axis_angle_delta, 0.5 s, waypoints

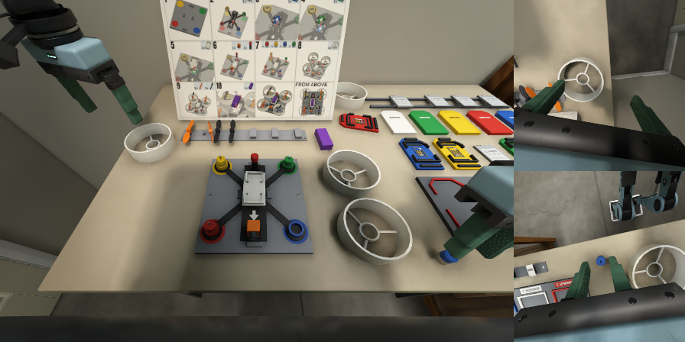R 302 -292 56, -25 1 -97, -1 100 1, 32. L 550 291 101, 0 0 -100, 34 94 0, 110. Base. Head 0 52. Camera 229 0 317, 62 0 -79, 0 -100 0

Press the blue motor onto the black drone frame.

right position: 0.0 0.2 -2.9; rotation: 0.02 1.00 0.04 0.5
left position: 0.0 0.0 0.0
